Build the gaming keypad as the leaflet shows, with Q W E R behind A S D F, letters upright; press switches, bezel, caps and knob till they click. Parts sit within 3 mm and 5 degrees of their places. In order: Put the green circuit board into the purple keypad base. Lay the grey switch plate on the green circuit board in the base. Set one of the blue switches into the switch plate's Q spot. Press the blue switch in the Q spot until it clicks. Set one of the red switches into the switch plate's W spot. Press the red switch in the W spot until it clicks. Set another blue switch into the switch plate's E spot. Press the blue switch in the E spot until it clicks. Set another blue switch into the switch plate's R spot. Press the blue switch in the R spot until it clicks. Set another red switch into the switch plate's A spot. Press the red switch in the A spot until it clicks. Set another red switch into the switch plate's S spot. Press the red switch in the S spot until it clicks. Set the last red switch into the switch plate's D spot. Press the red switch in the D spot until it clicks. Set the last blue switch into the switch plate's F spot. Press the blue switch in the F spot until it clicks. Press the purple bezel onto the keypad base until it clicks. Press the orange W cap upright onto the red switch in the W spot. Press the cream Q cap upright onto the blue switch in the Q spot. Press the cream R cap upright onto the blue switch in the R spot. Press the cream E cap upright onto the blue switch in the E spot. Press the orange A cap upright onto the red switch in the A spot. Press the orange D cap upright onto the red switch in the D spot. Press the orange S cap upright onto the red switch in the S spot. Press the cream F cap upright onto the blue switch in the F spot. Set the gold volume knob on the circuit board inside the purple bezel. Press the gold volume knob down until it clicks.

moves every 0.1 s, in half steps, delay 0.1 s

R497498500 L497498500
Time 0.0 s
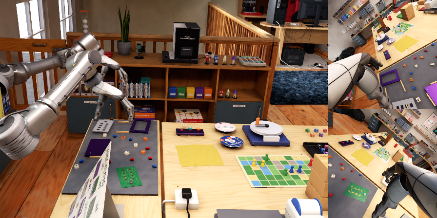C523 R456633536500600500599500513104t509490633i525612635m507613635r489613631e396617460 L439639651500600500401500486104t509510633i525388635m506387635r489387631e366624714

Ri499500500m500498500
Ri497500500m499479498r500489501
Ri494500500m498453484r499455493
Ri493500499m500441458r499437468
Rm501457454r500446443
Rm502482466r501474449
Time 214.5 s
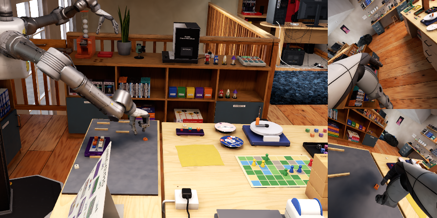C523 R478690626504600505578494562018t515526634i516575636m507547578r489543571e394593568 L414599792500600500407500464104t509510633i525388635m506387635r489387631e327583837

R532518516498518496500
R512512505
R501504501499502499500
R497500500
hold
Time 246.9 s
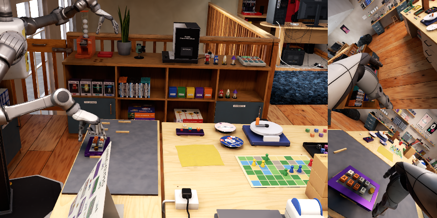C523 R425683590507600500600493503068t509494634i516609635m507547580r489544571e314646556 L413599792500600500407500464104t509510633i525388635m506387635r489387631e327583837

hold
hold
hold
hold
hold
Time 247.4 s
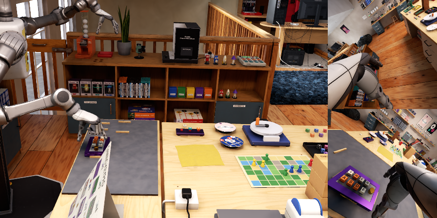C523 R425683590507600500600493503072t509490633i516610635m507547580r489544571e314646556 L413599792500600500407500464104t509510633i525388635m506387635r489387631e327583837

hold
hold
hold
hold
hold
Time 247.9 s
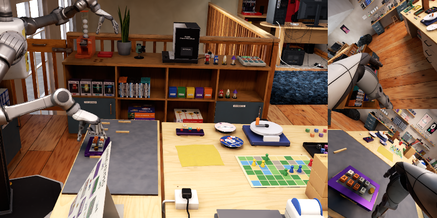C523 R425683590507600500600493503072t509490633i516610635m507547580r489544571e314646556 L413599792500600500407500464104t509510633i525388635m506387635r489387631e327583837

done
